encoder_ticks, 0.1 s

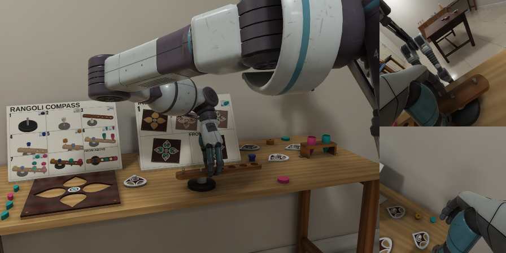R joints 72 44 -30 104 44 -91 31, 792 -301 305, 0 0 -100, 100 0 0, 62, tips 21 17 153, 33 99 155, 10 99 155. L joints 96 42 -95 95 108 -94 -123, 573 183 62, 0 -2 -100, 100 7 0, 40, tips 22 -30 152, 33 -90 154, 9 -90 154. Torso joints 477. Base. Camera -558 493 514, 95 -20 -25, -21 -98 -2
2870,2546,1704,3228,2544,1018,2403,62,21,17,153,33,99,155,10,99,155,3145,2525,964,3131,3274,975,644,40,22,-30,152,33,-90,154,9,-90,154,477,0,0,2048

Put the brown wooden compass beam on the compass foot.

2870,2546,1704,3228,2544,1018,2403,62,21,17,153,34,99,155,10,99,155,3145,2525,964,3131,3273,976,643,25,22,-37,151,33,-87,154,9,-86,153,477,0,0,2048
